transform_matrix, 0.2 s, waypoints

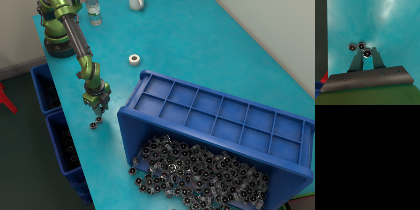R 372 -314 782, 0 -1 -100, 24 97 -1, 29. Camera 779 -808 1657, -20 55 -81, 94 34 0
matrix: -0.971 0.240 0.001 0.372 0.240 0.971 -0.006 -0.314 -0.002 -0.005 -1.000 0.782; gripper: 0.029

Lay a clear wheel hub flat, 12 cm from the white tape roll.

matrix: -0.971 0.239 0.000 0.356 0.239 0.971 -0.004 -0.269 -0.001 -0.004 -1.000 0.788; gripper: 0.000
